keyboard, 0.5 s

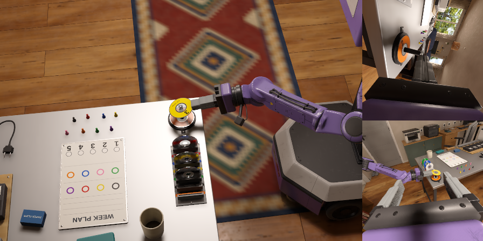R 85 1304 1449, -21 26 -94, -98 -4 21, 94. L -23 1529 1161, -98 21 -6, -21 -98 -1, 1. Camera 1602, -4 81 58, 100 4 0

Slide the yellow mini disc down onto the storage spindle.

L> f36 x1
